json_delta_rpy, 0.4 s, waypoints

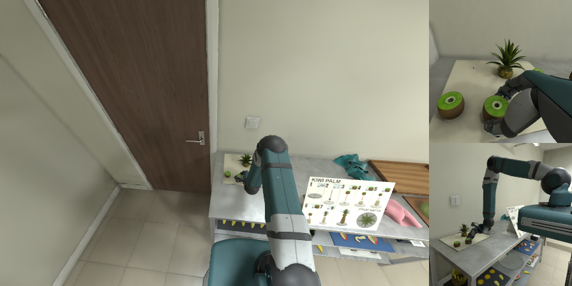R 588 65 32, 28 45 -85, 85 -53 0, 42, tips 15 17 124, 24 73 125, 7 74 125. Base. Camera 21 182 918, 71 8 -70, 11 -99 0

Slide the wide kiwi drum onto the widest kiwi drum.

{"arm": {"position": {"x": 2.3, "y": -9.1, "z": 40.2}, "rotation": {"roll": -0.1, "pitch": 0.4, "yaw": -0.4}, "grip": 0.28, "thumb": {"thumb_x": 0.4, "thumb_y": 11.5, "thumb_z": -1.8}, "index": {"index_x": -0.5, "index_y": -5.7, "index_z": -0.9}, "middle": {"middle_x": -0.2, "middle_y": -6.9, "middle_z": -1.8}}, "base": {"forward": 0.0, "left": 0.0, "turn_left": 0.1}}
